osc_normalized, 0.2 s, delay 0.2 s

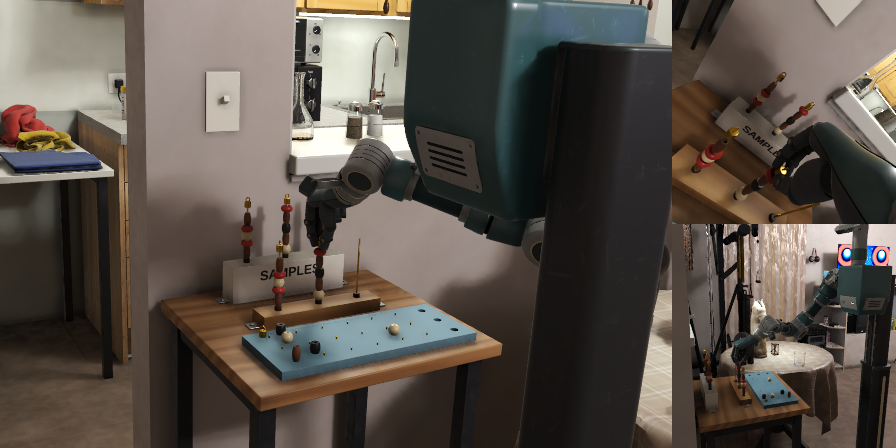R 603 -70 148, 21 -10 -97, 98 3 20, 2, tips 14 40 124, 24 58 125, 6 56 124, -10 43 56, -22 42 51. Base. Camera -636 640 574, 83 -49 -26, -50 -86 5

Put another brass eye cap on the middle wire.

[0.000, 0.000, 0.000, 0.000, 0.000, 0.000, 0.92, -0.009, -0.035, 0.009, 0.004, 0.032, 0.010, 0.000, 0.016, 0.001, 0.000, 0.000, 0.000, 0.000, 0.000, 0.000, 0.000, 0.000, 0.000]
